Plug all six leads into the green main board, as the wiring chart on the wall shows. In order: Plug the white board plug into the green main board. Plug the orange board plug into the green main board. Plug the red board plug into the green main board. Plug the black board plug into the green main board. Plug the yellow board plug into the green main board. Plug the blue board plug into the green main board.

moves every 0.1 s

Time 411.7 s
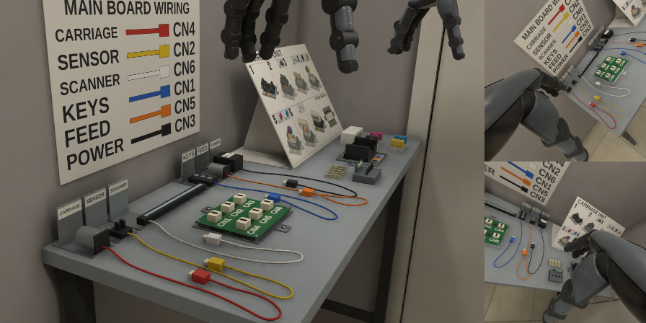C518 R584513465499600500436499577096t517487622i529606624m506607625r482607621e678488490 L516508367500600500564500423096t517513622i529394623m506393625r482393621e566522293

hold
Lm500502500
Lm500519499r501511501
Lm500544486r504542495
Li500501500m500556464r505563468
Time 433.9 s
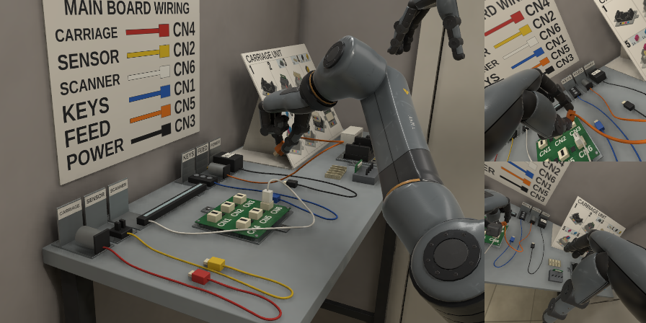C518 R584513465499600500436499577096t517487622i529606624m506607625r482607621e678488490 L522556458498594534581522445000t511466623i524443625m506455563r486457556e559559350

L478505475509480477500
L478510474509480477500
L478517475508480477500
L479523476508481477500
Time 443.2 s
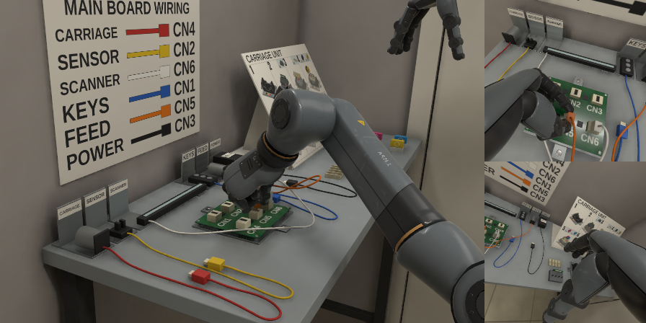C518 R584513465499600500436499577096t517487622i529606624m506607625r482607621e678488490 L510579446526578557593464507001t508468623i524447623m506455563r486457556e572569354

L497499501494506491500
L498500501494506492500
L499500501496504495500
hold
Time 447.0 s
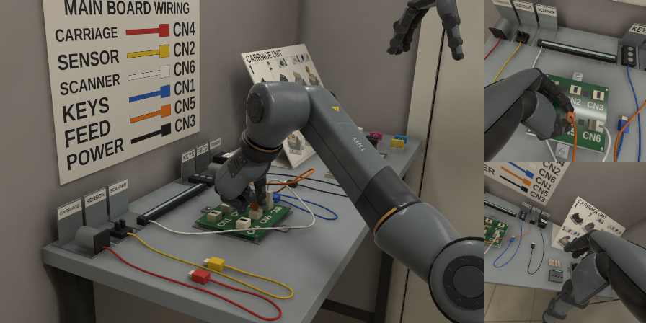C518 R584513465499600500436499577096t517487622i529606624m506607625r482607621e678488490 L509580447537578551589455504000t507468623i524447623m506455563r486457556e568566358

L501504499t511474491
hold
hold
L502503500500500502500
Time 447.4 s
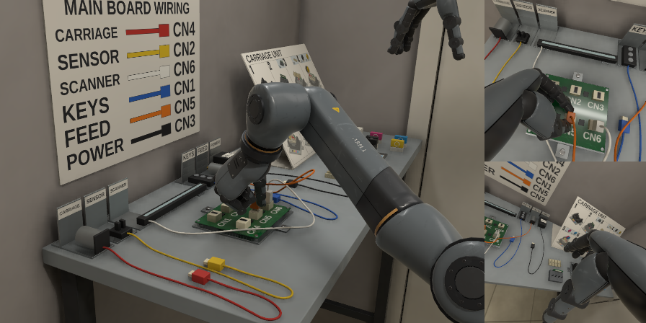C518 R584513465499600500436499577096t517487622i529606624m506607625r482607621e678488490 L509580447537577551589455504001t507468623i524447623m506455563r486457556e568566358

L503502500501499506500
L503502500501499506500
L503503500501500505500
L502505500500500503500
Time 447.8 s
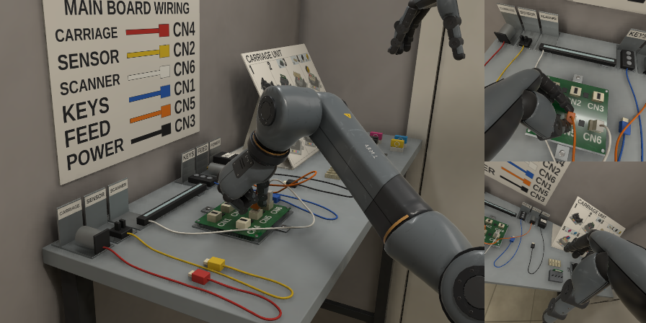C518 R584513465499600500436499577096t517487622i529606624m506607625r482607621e678488490 L510580447530579553592462504001t507468623i524447623m506455563r486457556e570568355

L501506500
hold
L501506501
hold
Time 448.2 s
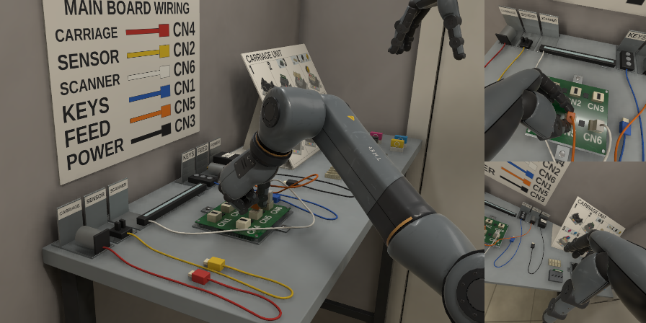C518 R584513465499600500436499577096t517487622i529606624m506607625r482607621e678488490 L510580446529579553593463504001t507468623i524447623m506455563r486457556e570568355

hold
Lt512471490i498524486
L501509500t512469489i498526485
L502511500t512469488
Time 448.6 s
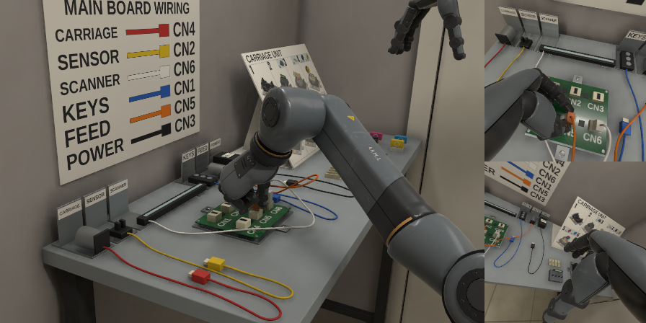C518 R584513465499600501436499577096t517487622i529606624m506607625r482607621e678488490 L510580447529579553593463504001t507468623i524448623m506455563r486457556e570568355

L502513500i498525485
L502515501
L502516501
L503518501t513466487i498522488
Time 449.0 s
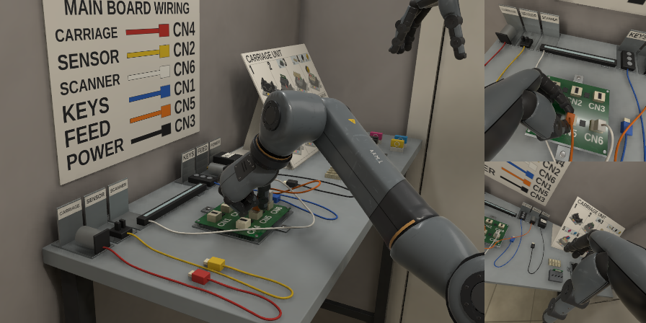C518 R584513465499600501436499577096t517487622i529606624m506607625r482607621e678488490 L510581446528579554593464504001t507470623i524450622m506455563r486457556e571569355

L503520502
L498501502500500500500
L498499500
Lt513467487i498524486
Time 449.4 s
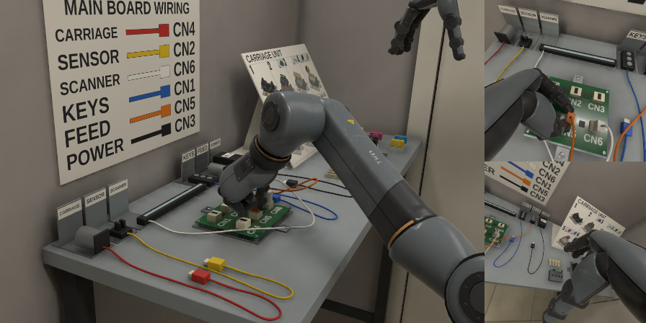C518 R584513465499600500436499577096t517487622i529606624m506607625r482607621e678488490 L509582447528579554593464504000t506468623i524448623m506455563r486457556e571569355

hold
L499501499
hold
R499501500
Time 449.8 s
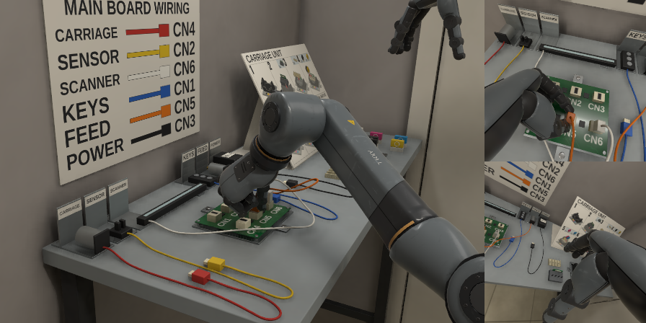C518 R584513465499600500436499577096t517487622i529606624m506607625r482607621e678488490 L509582447528579554593464504000t506468623i524448623m506455563r486457556e571569355

L499498499
L499496499
hold
L499496499500500500500
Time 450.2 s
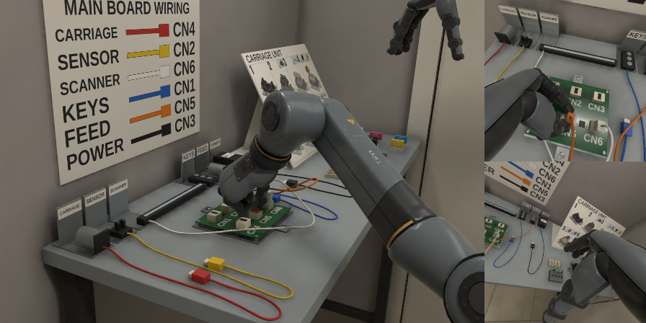C518 R584513465499600500436499577096t517487622i529606624m506607625r482607621e678488490 L509581447529579554593463504000t506468623i524448623m506455563r486457556e571569355

hold
L499496499
Lt511476492i498519489
L499498499t504492498i500507497
L499499500t500501500i500499500
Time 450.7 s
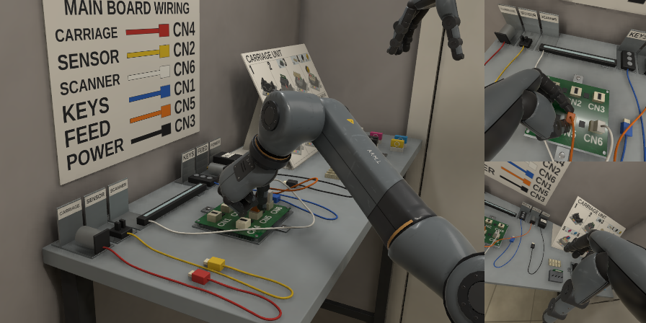C518 R584513465499600500436499577096t517487622i529606624m506607625r482607621e678488490 L509582447529579554593464504001t506469623i524448623m506455563r486457556e571569355

Lt500501500i500499500
L500499499t500501500i500498500
L499494497t500501500i500498500
L498487493500501501500t503504500i501494500m500500502r500501502
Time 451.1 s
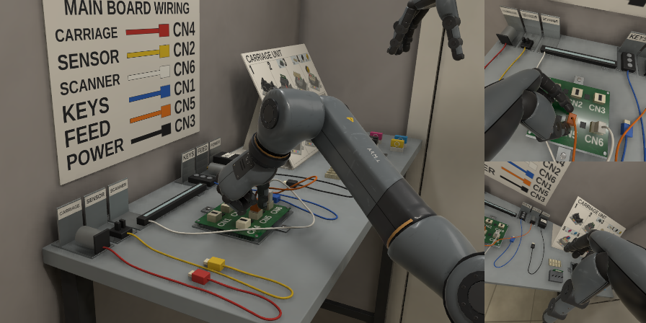C518 R584513465499600500436499577096t517487622i529606624m506607625r482607621e677488490 L509580446528579554593464504005t505471623i524445624m506455563r486457556e571569355

L496479488498505505500t506509500i501487501m500500506r500502506
L494474483497511511500t509507501i501487501m500502507r500503506
L493475479495517517500t508503501m500501508r500502507
L494480478493521522500r500501505
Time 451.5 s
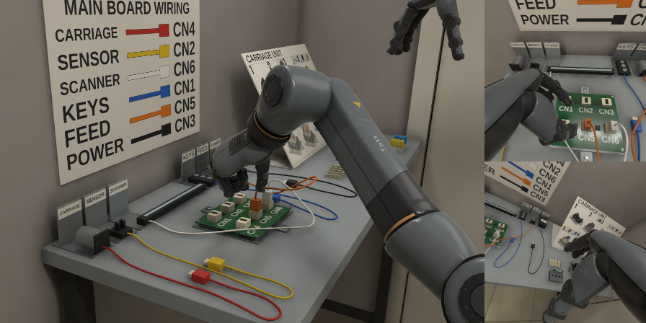C518 R584513465499600500436499577096t517487622i529606624m506607625r482607621e678488490 L506570438521587545598483488018t515478624i525431625m506457572r487460564e567566349

L494485479493523524500m500499504
L495489479493524524500t501499500i500499500r500500502
L496492479493524524500
L496494480493524525500m500500501
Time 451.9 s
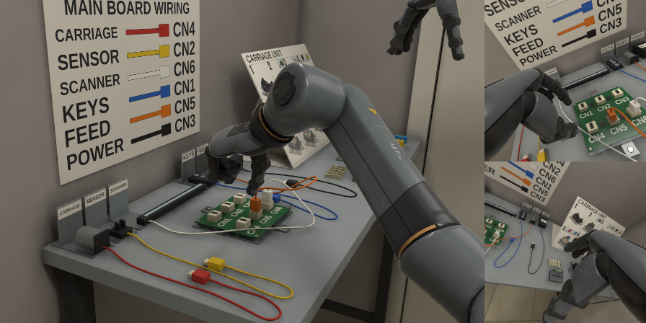C518 R584513465499600500436499577096t517487622i529606624m506607625r482607621e678488490 L502566428500595531588515454018t516477624i526430625m506456574r487460566e566563333

L496496480493524524500t501500500
L496498479493524524500
L496500479493525525500e506482459
L496501479493524525500e506478460
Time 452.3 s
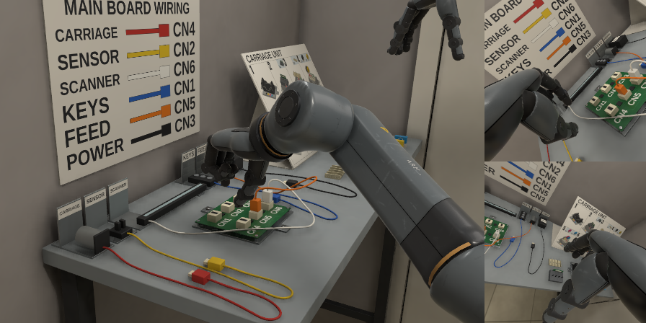C518 R584513465499600500436499577096t517487622i529606624m506607625r482607621e678488490 L500565420478594526560534428018t517477624i526430625m506456575r487460566e568557317

L496502479493524524500e506475462
L495504479493524524500e505470463
L495506478494524524500
L495507477494523523500
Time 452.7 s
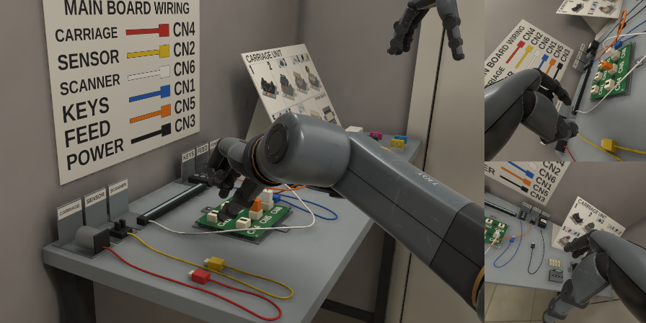C518 R584513465499600500436499577096t517487622i529606624m506607625r482607621e678488490 L496566410452582531511540409018t517477624i526430625m506456575r487460566e569544301

L495506481495518519500
L496506486496513514500
L497506488496512511500e491449491
L497506487496511511500e484429499
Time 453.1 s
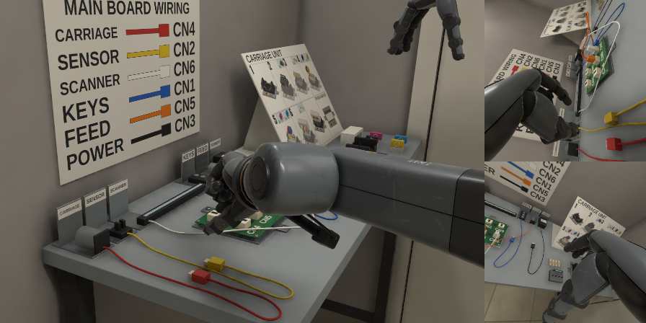C518 R584513465499600500436499577096t517487622i529606624m506607625r482607621e678488490 L494568404442573537484534408018t517477624i526430625m506456575r487460566e567523293

L495508485496511513500e479414516
L496514483496514514500e481428525
L496515486497513512500e486461523
L498515490498509507500e492486513
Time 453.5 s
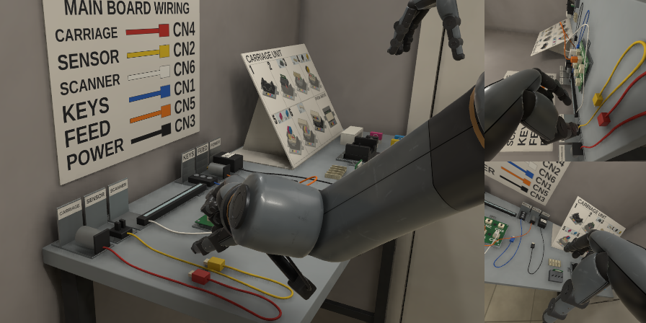C518 R584513465499600500436499577096t517487622i529606624m506607625r482607621e678488490 L492573398437563545462525411018t517477624i526430625m506456575r487460566e560495301

L498510493499504504500
hold
R501499500
hold
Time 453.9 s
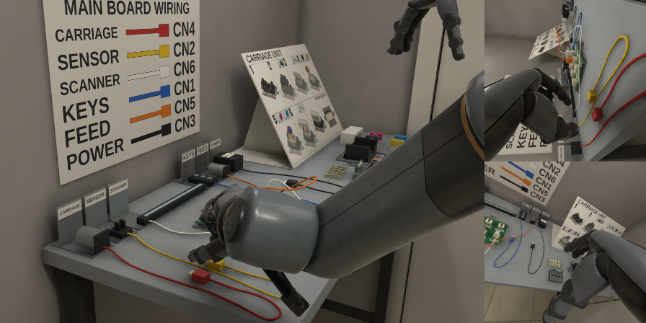C518 R584513465499600500436499577096t517487622i529606624m506607625r482607621e678488490 L492575396436562546459523412018t517477624i526430625m506456575r487460566e559495302

hold
hold
hold
L500500500
hold
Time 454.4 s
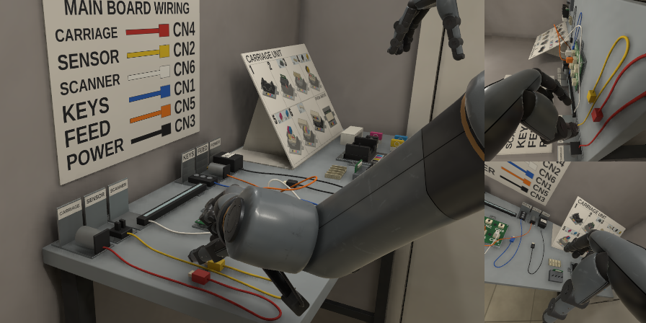C518 R584513465499600500436499577096t517487622i529606624m506607625r482607621e678488490 L492575396436562546460524412018t517477624i526430625m506456575r487460566e559495302

hold
hold
L498508498500499500500
L497517497500498500500
L497521498
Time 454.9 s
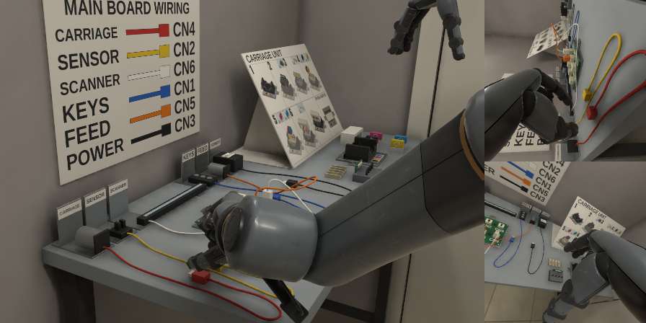C518 R584513465499600500436499577096t517487622i529606624m506607625r482607621e678488490 L491579396436562545461524411018t517477624i526430625m506456575r487460566e559499301

L498522498500499500500
L499517499
L500511500
L501505500
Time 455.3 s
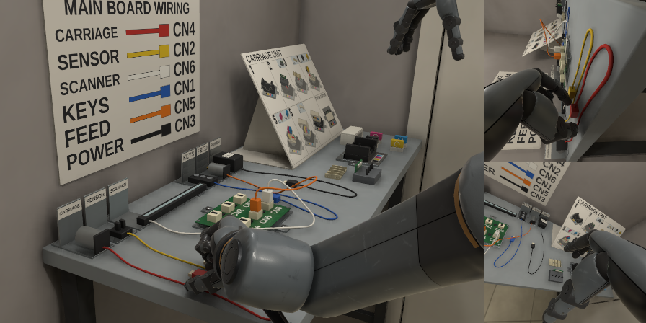C518 R584513465499600500436499577096t517487622i529606624m506607625r482607621e678488490 L491586396436562544462524411018t517477624i526430625m506456575r487460566e559508299

hold
hold
L500500500
Lt500497500i500502500
L501501502t500494500i500504500
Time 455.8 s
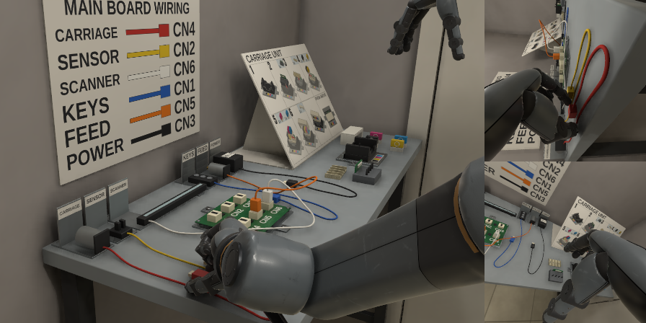C518 R584513465499600500436499577096t517487622i529606624m506607625r482607621e678488490 L491587396436562544462524411016t517476624i526431625m506456575r487460566e559508299

L503502504
Lt500495500i500504500
L501501502t501495500i500504500
Lt501495500i500504500
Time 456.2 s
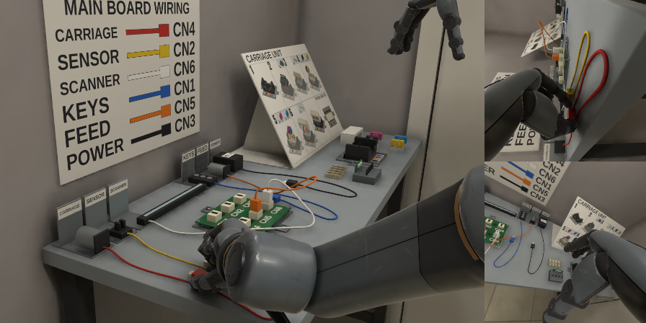C518 R584513465499600500436499577096t517487622i529606624m506607625r482607621e678488490 L492587397436562544462524411007t516470624i525436625m506456575r487460566e559510299

L500500500t500495500i499504500
Lt500495500i499504500
Lt500499500i500501500
Lt501488496i499511496m500500498r500500499
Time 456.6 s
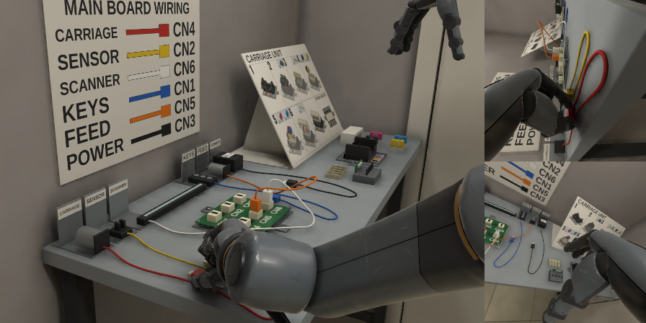C518 R584513465499600500436499577096t517487622i529606624m506607625r482607621e678488490 L492587397436562544462524411004t516467624i525438625m506456575r487460566e559510299

Lt503478492i498521492m500500497r500500497
Lt504472489i498526488
L500499500m500500497r500500497
L500493501m500500497r500500497
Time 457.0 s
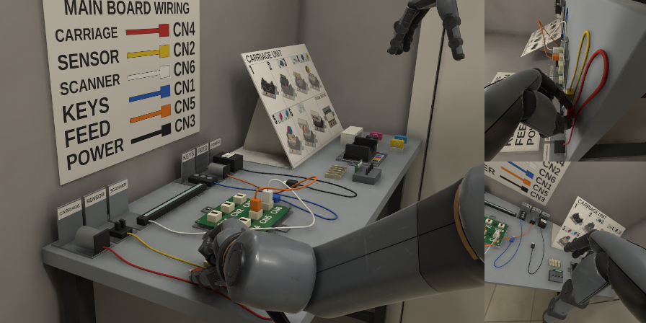C518 R584513465499600500436499577096t517487622i529606624m506607625r482607621e678488490 L491587397436562544462524411000t512464623i525440625m506456571r487460563e559510299

L501486502501498498500t507475490m500500497r500500497
L501479504503492491500m500500497r500500497e504487497
Re500500500 L502475507505487484500e508496492
L503477510505485482500m500500497r500499497
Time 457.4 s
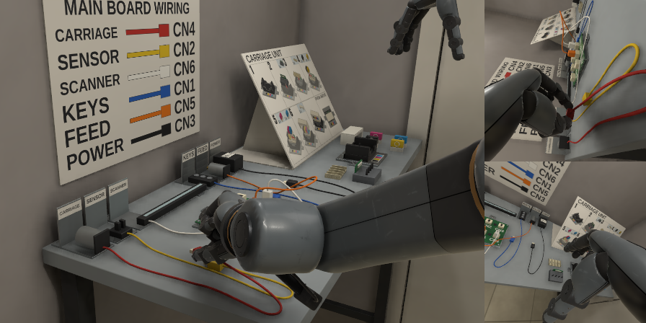C518 R584513465499600500436499577096t517487622i529606624m506607625r482607621e678488490 L492578399441570539478533408000t511464623i525440624m506456568r487460560e560506298

L503481510505486482500e525561481
L502482508506486482500m500500497e525571492
L501482511507483479500m500500497r500499499e520569507
L502482515508479476500e513562519
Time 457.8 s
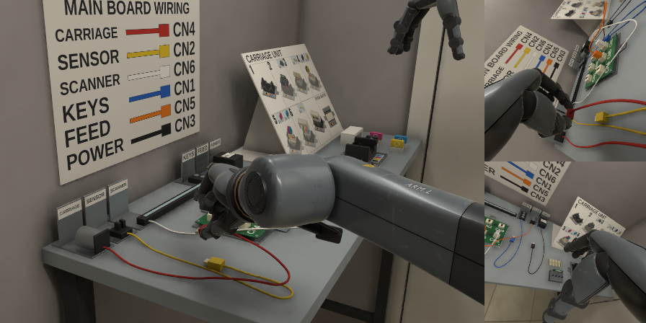C518 R584513465499600500436499577096t517487622i529606624m506607625r482607621e678488490 L493572402453581535506542409000t511464623i525440624m506456565r487459558e570534294

L503484518508477474500
L503486518508477473500t509476490m500499500r500499499
L503489518509477473500
L503491519509477473500
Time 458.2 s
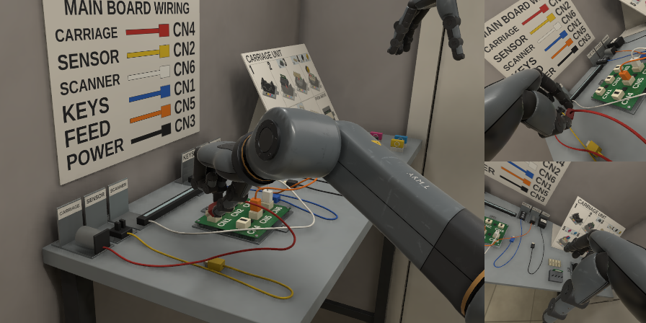C518 R584513465499600500436499577096t517487622i529606624m506607625r482607621e678488490 L496566411480592534557539428000t511463623i525440624m506455564r486457556e571551306

L504494519509478473500
L504496520509478473500
L504498521509477473500
L505501521508477473500
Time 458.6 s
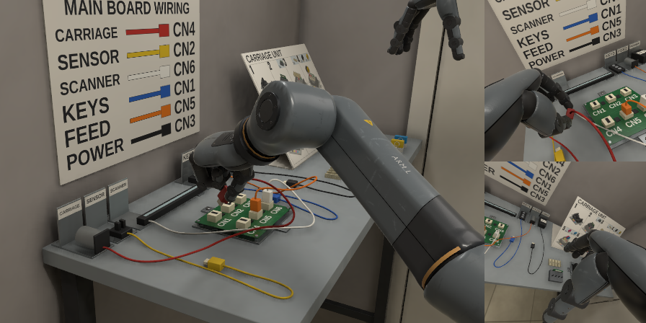C518 R584513465499600501436499577096t517487622i529606624m506607625r482607621e678488490 L499565420506590543588516456000t511463623i525440624m506455564r486457556e568559319

L505506522508478473500
L505509522509478474500
L505515520508480477500
L504520516506483480500
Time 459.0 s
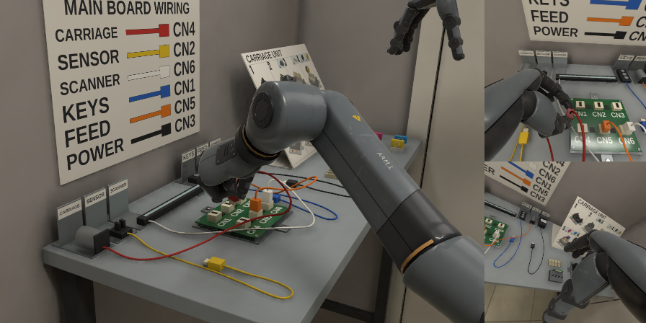C518 R584513465499600500436499577096t517487622i529606624m506607625r482607621e678488490 L502570429522579557597484485000t511463623i525440624m506455564r486457556e568565333

L502520510504489487500
L501516505
L501510501500499499500
hold
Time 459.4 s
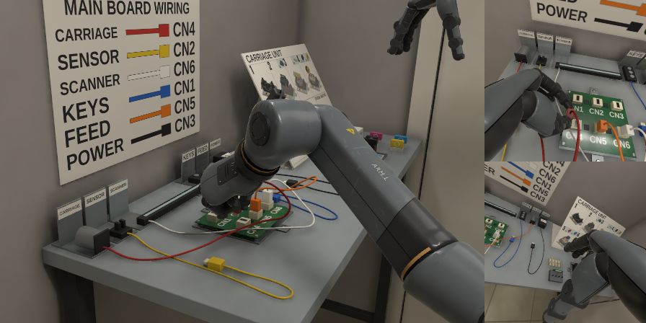C518 R584513465499600500436499577096t517487622i529606624m506607625r482607621e678488490 L502575432525576561597475491000t511463623i525440624m506455564r486457556e570567337

L500500500500500500500
L500499500t510476490
hold
hold
L501500500500499500500
